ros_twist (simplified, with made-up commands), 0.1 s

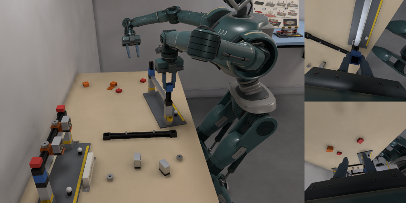R 497 -429 141, -13 64 -76, -98 -21 0, 44. L 346 112 204, 0 0 -100, -98 -21 0, 29. Base. Camera 477 1141 734, -5 -86 -51, -100 6 -1

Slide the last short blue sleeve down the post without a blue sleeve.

right_twist: {linear: {x: 0.000, y: 0.000, z: 0.000}, angular: {x: 0.00, y: 0.00, z: 0.00}}
right_gripper: {position: 0.044}
left_twist: {linear: {x: -0.003, y: 0.002, z: -0.130}, angular: {x: 0.00, y: 0.00, z: 0.00}}
left_gripper: {position: 0.000}
cmd_vel: {linear: {x: 0.000, y: 0.000}, angular: {z: 0.00}}
